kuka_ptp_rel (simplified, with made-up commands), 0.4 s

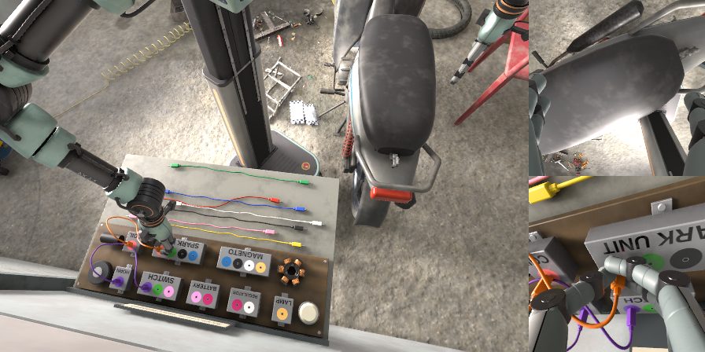R joints -60 63 100 19 -46 21, 127 -590 61, 0 -38 -92, 95 29 -12, 0, tips 0 -9 144, 12 -3 142, -12 15 148. L joints 19 16 94 16 -112 91, 502 325 221, 0 0 -100, 0 -100 0, 126, tips 0 75 145, 12 -74 147, -12 -74 147. Torso joints 917. Base. Camera 501 -447 844, -32 24 -91, 76 64 -10

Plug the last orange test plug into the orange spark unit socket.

R: PTP_REL {A1 -3.51, A2 4.79, A3 5.64, A4 -0.37, A5 -3.12, A6 7.17}
R: GRIP(21.8)
R: SET_thumb({thumb_x 0.0, thumb_y -9.4, thumb_z 0.9})
R: SET_index({index_x 0.0, index_y 16.0, index_z 3.3})
R: SET_middle({middle_x 0.0, middle_y 6.7, middle_z -1.0})
L: PTP_REL {A1 0.12, A2 -0.12, A3 -0.27, A4 -0.16, A5 0.09, A6 -0.09}
